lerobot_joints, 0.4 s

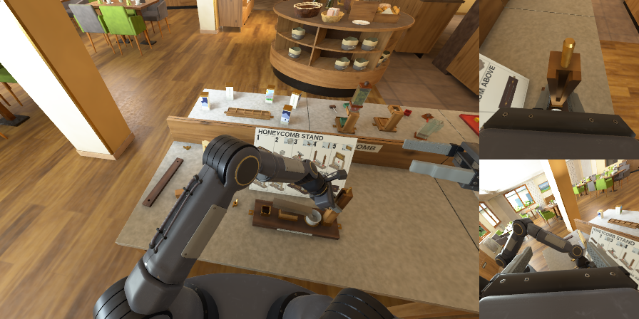R joints -38 -20 -68 97 41 90 99, 336 -326 1302, 43 88 -21, 83 -47 -31, 110. L joints -41 72 1 71 44 31 89, 421 -327 944, -8 -71 -70, -99 11 0, 30. Torso joints 573. Base. Camera 49 4 1585, 67 4 -75, 6 -100 0
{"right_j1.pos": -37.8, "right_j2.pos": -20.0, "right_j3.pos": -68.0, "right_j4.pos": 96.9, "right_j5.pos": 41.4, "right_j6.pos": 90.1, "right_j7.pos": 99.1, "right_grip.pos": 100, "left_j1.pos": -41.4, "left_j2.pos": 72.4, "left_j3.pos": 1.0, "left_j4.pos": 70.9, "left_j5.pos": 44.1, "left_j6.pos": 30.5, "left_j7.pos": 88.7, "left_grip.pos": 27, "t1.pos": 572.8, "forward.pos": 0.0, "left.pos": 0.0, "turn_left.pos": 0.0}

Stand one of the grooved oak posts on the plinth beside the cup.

{"right_j1.pos": -37.9, "right_j2.pos": -19.9, "right_j3.pos": -68.1, "right_j4.pos": 96.7, "right_j5.pos": 41.5, "right_j6.pos": 90.2, "right_j7.pos": 99.2, "right_grip.pos": 100, "left_j1.pos": -41.3, "left_j2.pos": 72.9, "left_j3.pos": 0.9, "left_j4.pos": 70.9, "left_j5.pos": 44.0, "left_j6.pos": 30.1, "left_j7.pos": 88.4, "left_grip.pos": 0, "t1.pos": 571.9, "forward.pos": 0.0, "left.pos": 0.0, "turn_left.pos": 0.0}
